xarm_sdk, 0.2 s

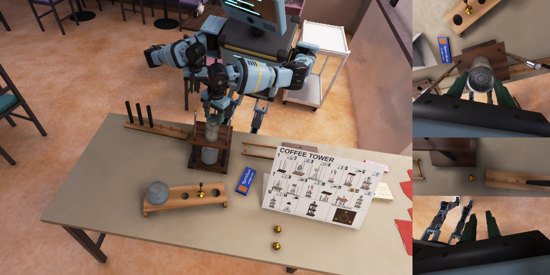R 376 -201 260, 0 0 -100, 49 -87 0, 21. L 568 -20 306, 0 0 -100, -25 -97 0, 58. Base. Camera 1260 225 993, -62 -24 -74, -41 91 5
right.set_servo_cartesian([375.9, -201.0, 260.2, 179.9, 0.3, 29.3])
right.set_gripper_position(165)
left.set_servo_cartesian([567.7, -19.8, 306.3, 179.9, -0.3, -14.3])
left.set_gripper_position(448)
base.move(0.0, 0.0, 0.0)

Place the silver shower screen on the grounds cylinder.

right.set_servo_cartesian([375.9, -200.9, 260.1, 179.9, 0.3, 29.3])
left.set_servo_cartesian([567.5, -19.8, 300.3, 179.8, -1.0, -14.3])
left.set_gripper_position(397)
